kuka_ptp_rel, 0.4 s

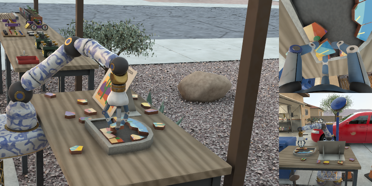R joints 12 44 -64 78 40 82 -33, 397 -393 85, 0 0 -100, 73 -68 0, 39, tips 0 -29 146, 22 13 146, -25 13 146. Torso joints 416. Base. Camera -161 -1830 709, 40 87 -30, 92 -40 6

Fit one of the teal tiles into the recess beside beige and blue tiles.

PTP_REL {A1 2.33, A2 4.80, A3 -0.45, A4 -8.31, A5 3.64, A6 4.04, A7 18.97}
GRIP(24.5)
SET_index({index_x 1.2, index_y -0.7, index_z 0.9})
